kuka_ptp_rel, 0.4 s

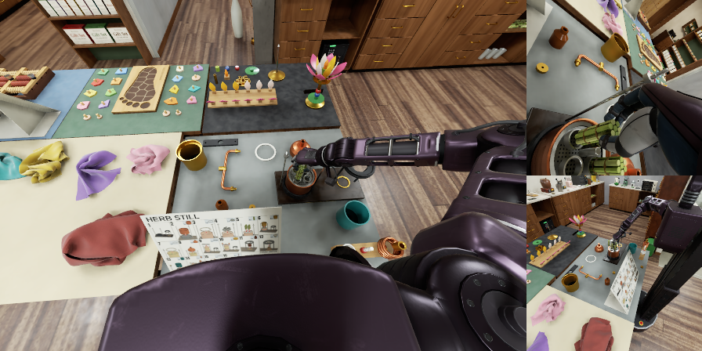R joints 84 59 -125 111 49 -18 14, 436 -172 215, 13 -6 -99, 50 87 2, 17, tips 12 25 104, 21 54 106, 5 55 105, -8 36 47, -18 35 43. Torso joints 833. Base. Camera 115 -8 776, 47 -3 -88, -7 -100 0

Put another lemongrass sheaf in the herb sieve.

PTP_REL {A1 -3.81, A2 0.15, A3 2.14, A4 -1.37, A5 -3.21, A6 1.25, A7 1.21}
GRIP(2.3)
